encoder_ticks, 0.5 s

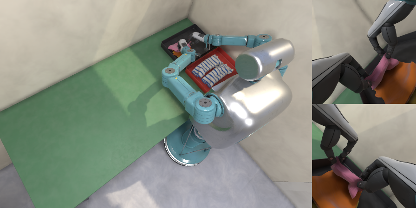R joints 71 48 -92 89 15 -21 72, 616 -192 901, 34 21 -92, 87 31 39, 0, tips 16 36 124, 22 50 125, 4 51 125. L joints 70 2 -93 70 3 -53 88, 604 -96 899, 39 -17 -91, -89 20 -41, 1, tips 14 -28 123, 18 -44 123, 5 -43 124. Torso joints 334. Base. Camera -29 652 1939, 28 -30 -91, -51 -85 13
2861,2589,1006,3065,2217,1804,2867,0,16,36,124,22,50,125,4,51,125,2850,2066,987,2844,2088,1440,3054,1,14,-28,123,18,-44,123,5,-43,124,334,0,0,2048

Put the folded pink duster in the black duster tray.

2839,2603,978,3085,2249,1793,2857,0,17,51,119,20,40,121,4,47,123,2805,2066,989,2857,2107,1430,3054,0,16,-40,120,20,-37,120,5,-41,123,334,0,0,2048
